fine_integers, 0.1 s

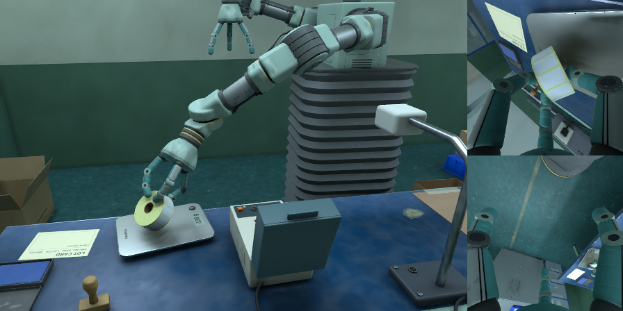R 452 9 383, 0 0 -100, 0 100 0, 142, tips 0 -82 147, 71 41 147, -71 41 147. L 668 556 97, 53 47 -71, -52 -47 -71, 36, tips 0 41 146, 17 -8 146, -17 -8 146. Camera 529 1293 497, -6 -92 -38, -100 7 -1
45249,908,38305,-2,-31387,12,14210,0,-8180,14669,7068,4080,14675,-7069,4079,14675,66786,55561,9682,-21851,9728,-4091,3591,0,4104,14632,1693,-760,14635,-1654,-776,14615

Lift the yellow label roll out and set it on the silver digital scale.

45251,919,38303,-7,-31393,0,14210,0,-8180,14669,7068,4080,14675,-7068,4079,14675,66692,55449,9766,-21856,9722,-4099,2110,0,2723,14296,1505,-452,14452,-1468,-431,14456
